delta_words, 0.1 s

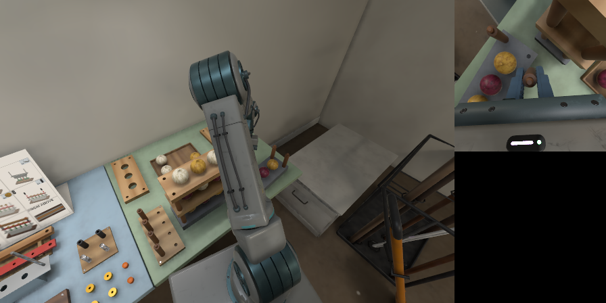R 60 627 524, -4 94 -34, -99 0 13, 18. Base. Camera 771, 0 73 68, 100 0 0

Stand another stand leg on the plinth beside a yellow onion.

R down 26 near 27 cw 7 close 9
